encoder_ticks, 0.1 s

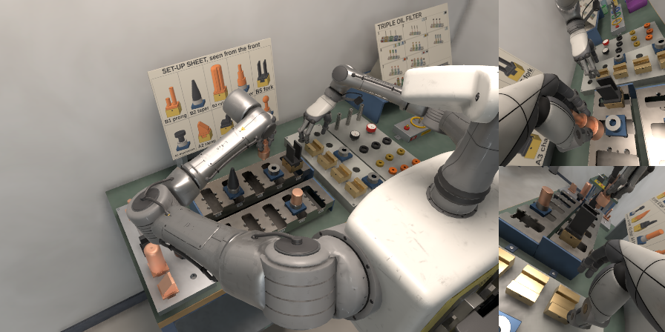R joints 47 50 -40 78 99 -76 -65, 670 -300 108, 0 1 -100, 3 100 1, 66, tips 12 10 134, 26 92 136, 6 92 135, -11 43 71. L joints 60 31 -56 107 57 -69 20, 624 -47 215, 0 1 -100, -50 87 1, 17, tips 16 -34 134, 26 -66 135, 7 -67 135, -11 -47 60. Torso joints 867. Base. Camera -81 415 975, 61 -35 -71, -50 -86 0
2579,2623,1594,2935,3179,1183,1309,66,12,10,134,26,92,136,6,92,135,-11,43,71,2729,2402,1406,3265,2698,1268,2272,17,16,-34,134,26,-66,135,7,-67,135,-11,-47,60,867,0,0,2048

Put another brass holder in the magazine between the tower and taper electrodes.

2575,2602,1589,2885,3171,1181,1255,66,12,11,134,26,92,136,6,92,135,-11,43,71,2715,2360,1378,3252,2646,1279,2297,2,18,-62,122,23,-51,130,6,-54,129,-11,-46,60,868,0,0,2048
